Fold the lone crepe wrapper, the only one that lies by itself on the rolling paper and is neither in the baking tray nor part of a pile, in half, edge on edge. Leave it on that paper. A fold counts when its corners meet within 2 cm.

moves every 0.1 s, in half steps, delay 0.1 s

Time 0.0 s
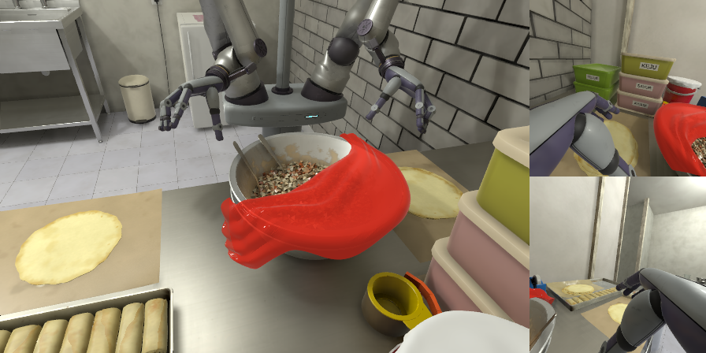C537 R464580400501571430429451450106t516488636i528615637m506616638r482616634 L584582422462572441425513564106t517512636i528385637m505384638r482384634

hold
Lt508496501i500496499m500499500
Lt540471501i501489495m500488499r500496499
Lt563438485i503473485m500473494r498484494
Lt555410463i504465476m500458482r497470485
Lt512404448i504469474m500460477r497470483
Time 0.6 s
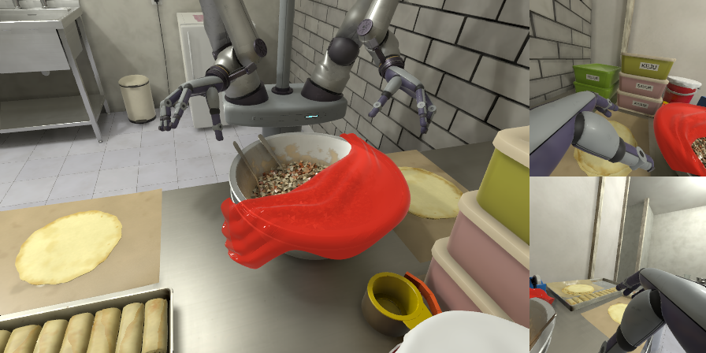C537 R464580400501571430429451450106t516488636i528615637m506616638r482616634 L584582421462572441425513564090t570472631i530366628m506365635r481374631

Lt481430459m500476484r498477484
Lm500488488r499488490
Lt486489495r499491491
Lt494497499i500499499m500497496r499493493
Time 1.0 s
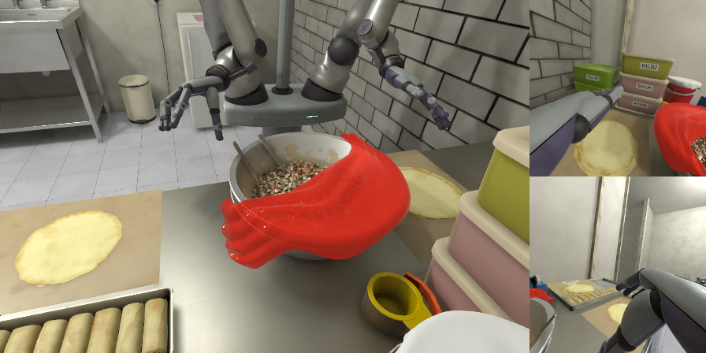C537 R464580400501571430429451450106t516488636i528615637m505616638r482616634 L584582421462572441425513564034t565388583i533342606m506332613r478345612

Rm500498500
Rm500480500r501490502
Rm500458495r504459498
Rm500436476r506431479 Lr500499499
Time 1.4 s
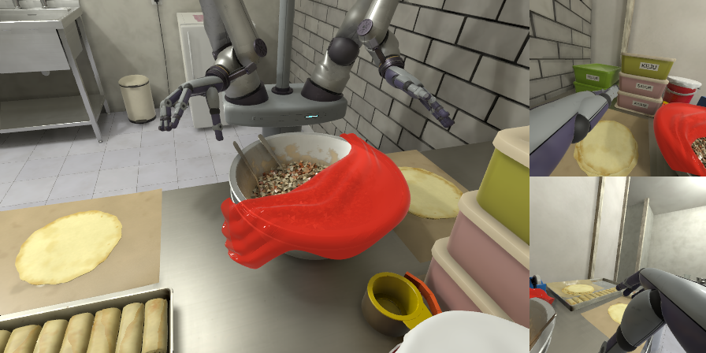C537 R464580400501571430429451450105t516488636i528615637m505604638r483610635 L584582422462572441425513564034t561386582i533341606m506330611r478339606

Rm500441461r505431459 Lr500501500
Rr503459464
Rr501483474
Rr500495488
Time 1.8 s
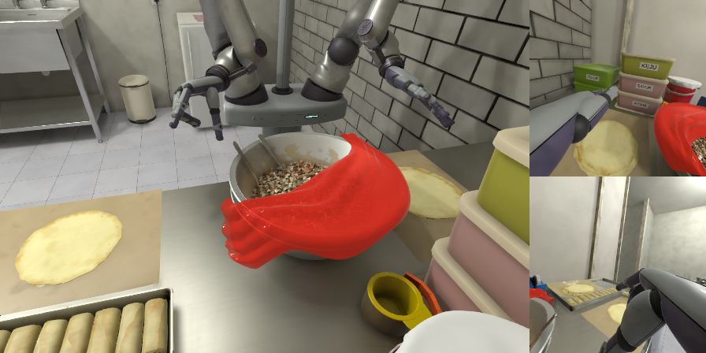C537 R464580400501571430429451450072t517488636i528615637m505538602r489535598 L584582422462572441425513564034t561386582i533341606m505330611r478340606

Ri500499500r500497492 Lr500499500
R492494497497494498500t500506501i499494501 L490488497496506499500
R482484491492486497500t500511501i499488501 L475470494491514498500
R471476486488480496500t500513501i499486501 L459456492488520499500
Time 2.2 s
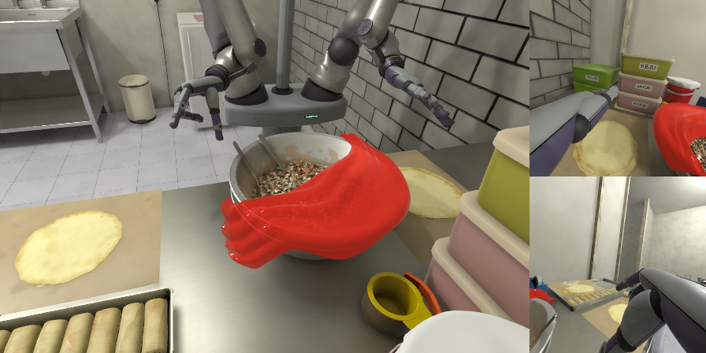C537 R463579399504570429430451448066t517491636i528611638m506537599r489531588 L582580421461570441427515566034t561386582i533341606m505330611r478339606

R460472480485474494500t500512500i499489500 L447450490484526498500r500499499
R449472474485470494500t500512500i499490500 L437448488484530498500r500501500
R440472470485468494500t500511500i499490500 L428450483486532499500
R432474464487466498500t500512500i499490500 L420456480487534498500
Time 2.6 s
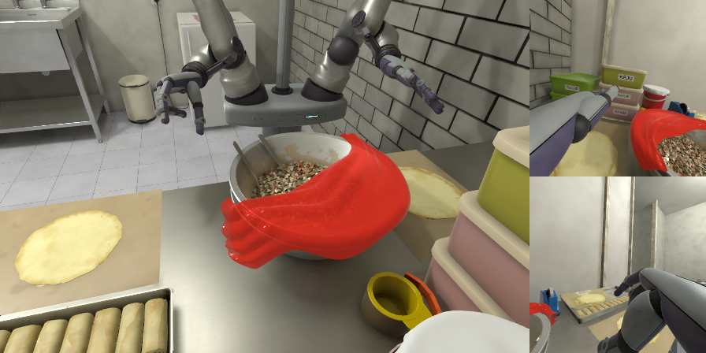C537 R454573394522562424439448440043t517507637i527596639m506537599r489531588 L570569419450565443442524578034t561386582i533341606m505330611r478340606

R429482462488466503500t500511500i499490500 L418464479490534497500
R427490460491466508500t500510500i499489500 L412470477491534496500r500499500
R432500464495466514500t500509500i499488500 L411480478494534495500
R434506465497468518500t500508500i499487500 L405488476496536492500
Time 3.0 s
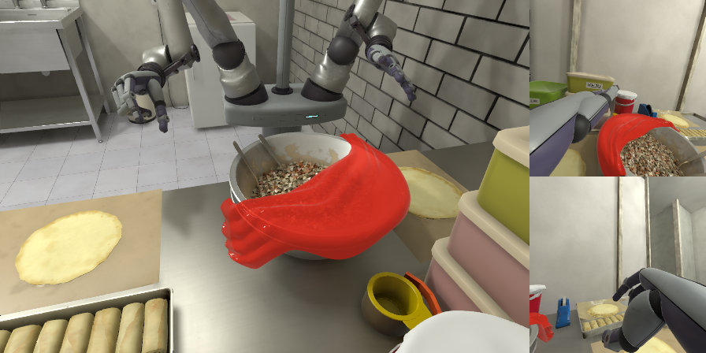C537 R440569385539558428458442431023t517520637i525582639m506537599r489531588 L551562414438563452464532588034t561386582i533341606m505330611r478339606

R441512466500470520500t500509500i500493500 L405496476499536492500
R448514469503472522500t500500499i500496499 L405504476500534490500r500499499
R453518472504474525500t500509498i499488497m500499497r500499498 L404512475500534487500r500501500
R459520474505476526500t500502500i500498500m500500499r500499500 L406518475501532486500
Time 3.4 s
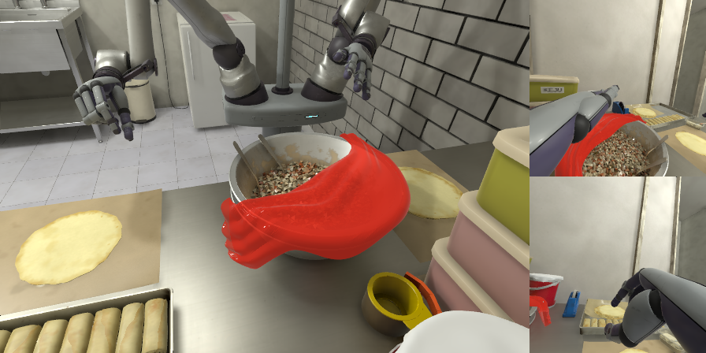C537 R428572379544565438484438423011t517527637i524572638m506537599r489531588 L529561410433568469492534594034t561386582i533341606m505330611r478339606

R462522477507476528500t500503501r500500501 L405524474502532484500
R467522480507480528500t500500501i500501500r500500501 L410528477502530481500
R470524480506480529500i500502500m500500501 L410534477501528478500r500499500
R473524480506480529500 L408538479500526477500
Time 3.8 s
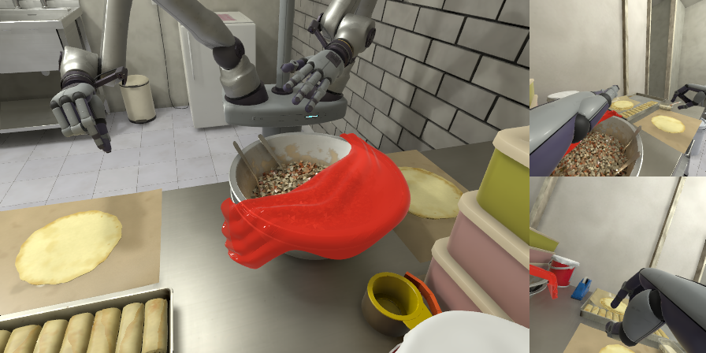C537 R420577374539577449511441420006t517530637i524569638m505536598r489530588 L509567406438577486519532593034t561386582i533341606m506330611r478340606

R475524484507482530500 L413540480500524477500
R478524483509482532500 L414546478499524474500
R479528484509484532500 L416548479499522472500r500499499
R482528487507486530500 L423550482497518470500r500501500
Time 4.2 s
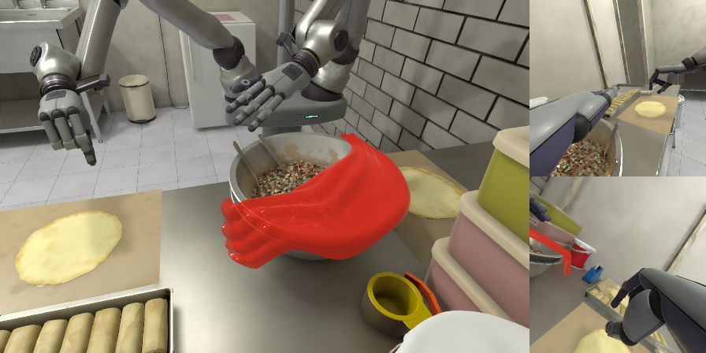C537 R415583370526587459536452420007t517531637i524571638m505536599r489530588 L490577402452588497542526587034t561386582i533341606m506330611r478339606

R482528487509484532500 L423552482493516470500
R486526489508486529500 L434548485493512472500r500501500
R487522490506488525500 L441546486495510476500
R492520491505490524500 L449542484496506479500
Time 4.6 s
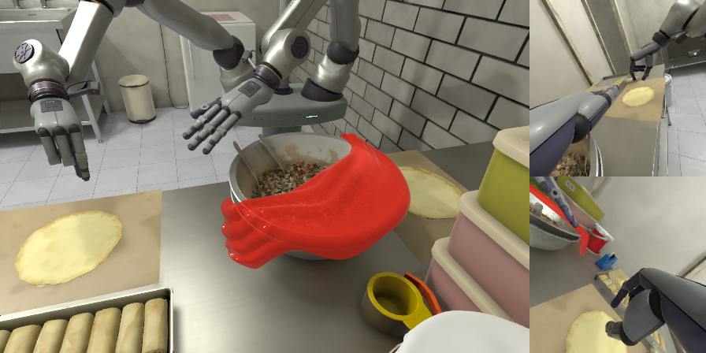C537 R411589368510594467554467422007t517531637i524571638m505536599r489530588 L475588400473596498557517580034t561386582i533341606m506330611r478340606

R492524491506490525500 L445550484497502478500r500500501
R492530491508488529500 L433564482496498475500
R492534491509488532500 L430572483497496478500r500499500
R492532491509488532500 L435578484498496483500
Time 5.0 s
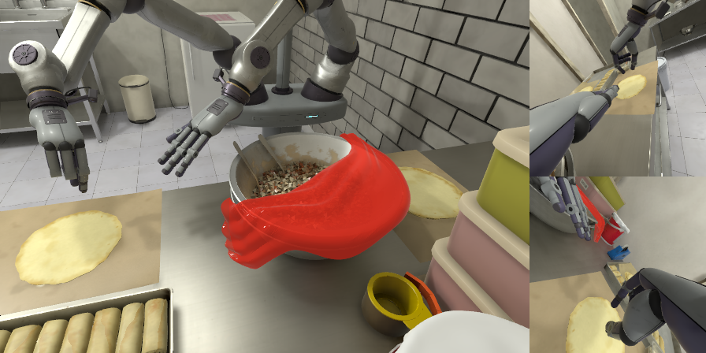C537 R408595366493596472565483426007t517531637i524571638m506536599r489530588 L463601397490599497560508579034t561386582i533341606m506330611r478340606

R492538491508490526500 L446574485497496490500
R487548490507494518500 L457568488
R489552492506496509500 L467558490r500499499
R489546494505500504500 L478546493
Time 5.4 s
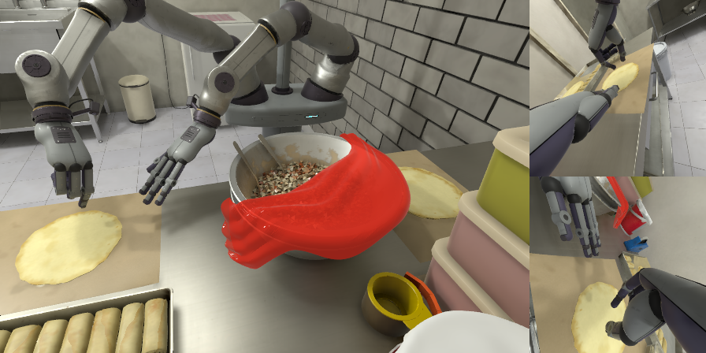C537 R405604364478595477571499430007t517531637i524571638m505536599r489530588 L452617394497600496559504581034t561386582i533341606m506330611r478339606

R492530497 L486528495
L494512498
hold
hold
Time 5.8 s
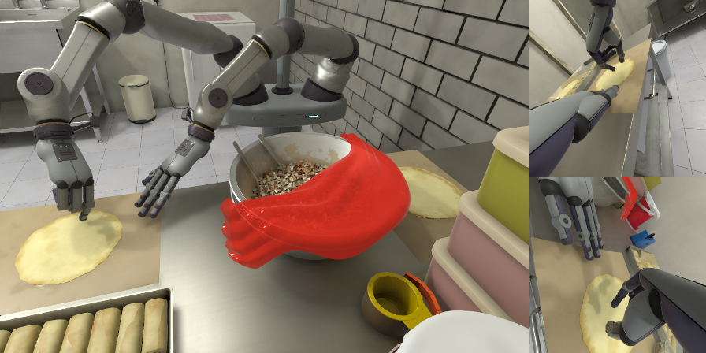C537 R404610364477595478571501430007t517531637i524571638m506536599r489530588 L450622394497600496559505580034t561386582i533341606m505330611r478338605

hold
R503504500 L501502498
R503508500 L501506498
R504510498 L502508501
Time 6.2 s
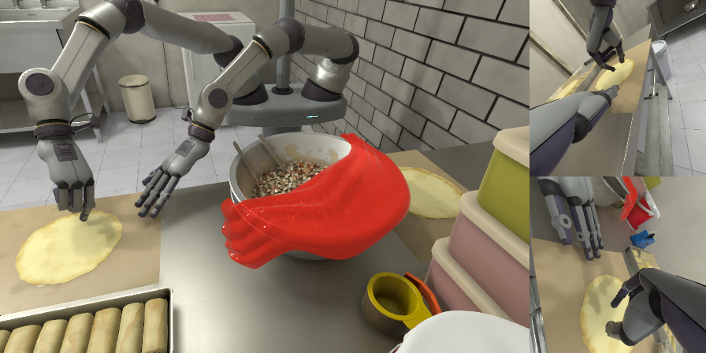C537 R404610364477595478571501430007t517531637i524571638m505536599r489530588 L450622394497600496559505581034t561386582i533341606m505330611r478338605

R506510499 L502508501
R506510499 L503508500
R504510501 L504512501
R504510501 L502510501
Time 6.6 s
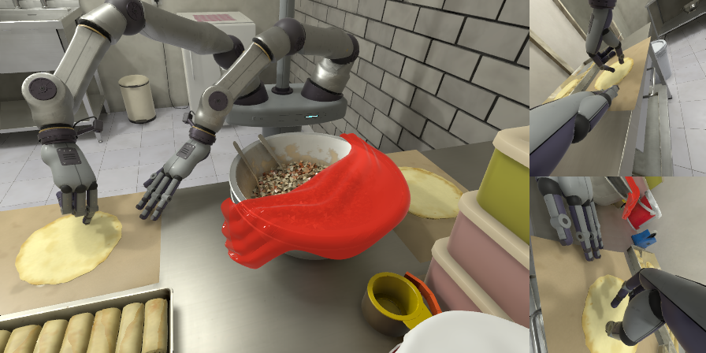C537 R405613363477595478571501430007t517531637i524571638m506536599r489530588 L450625394497600496559505581034t561386582i533341606m505330611r478338605

R504510498 L500508500
R503510500 L500508500
R502510501 L500510500
R500510500 L500510500
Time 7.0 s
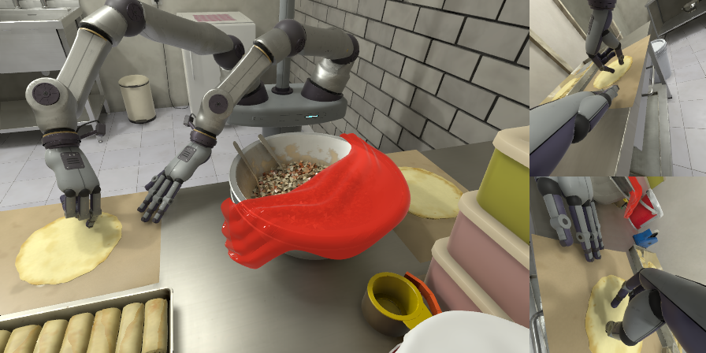C537 R406615363477595478571501430007t517531637i524571638m506536599r489530588 L450626394497600496559505581034t561386582i533341606m505330611r478338605

R500510500 L500510500
R500496500 L502498501
R500492500
L500498503
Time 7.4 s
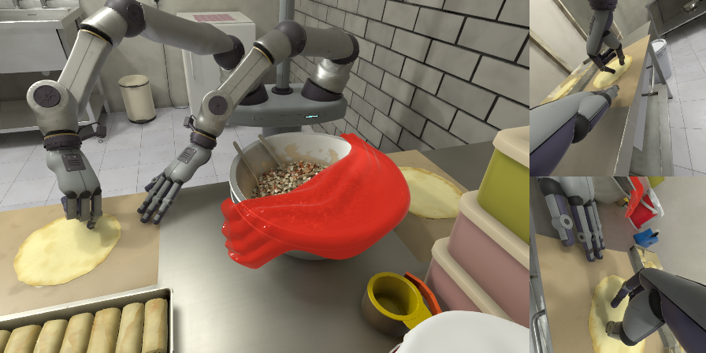C537 R406615363477595478571501430007t517531637i524571638m506536599r489530588 L450626394496600496559506581034t561386582i533341606m506329610r478338605

hold
hold
hold
L502504501
L502508501m500501500
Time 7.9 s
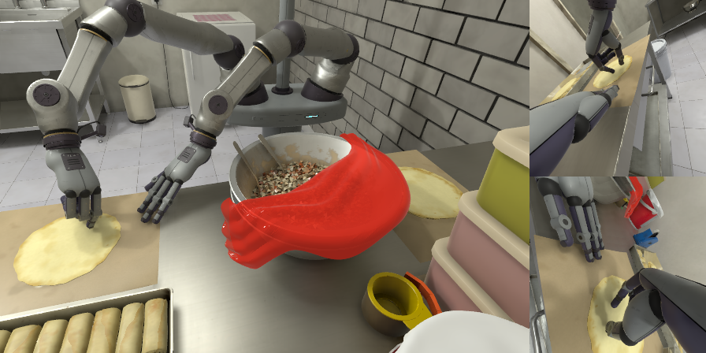C537 R406615363477595478571501430007t517531637i524571638m506536599r489530588 L450626394497600496559506581034t561386582i533341606m505329610r478338605

L503510502m500501500
L502512504
L502510504
Lm500503504
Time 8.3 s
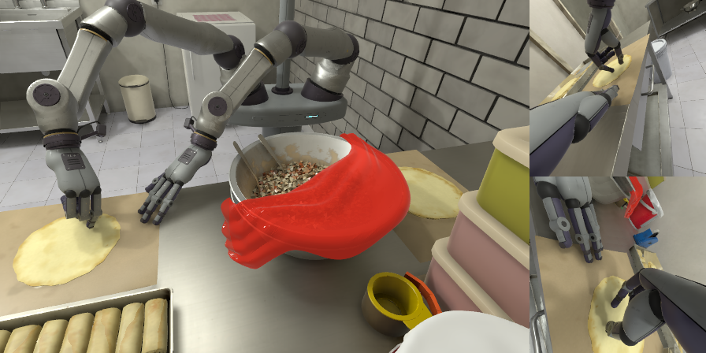C537 R406615363477595478571501430007t517531637i524571638m506536599r489530588 L450628394496600495559506581035t561386582i533341606m506328607r478338605

Lm500504505
hold
Lm500505506
Lm500505506
R500502500 Lm500505507
Lm500505507
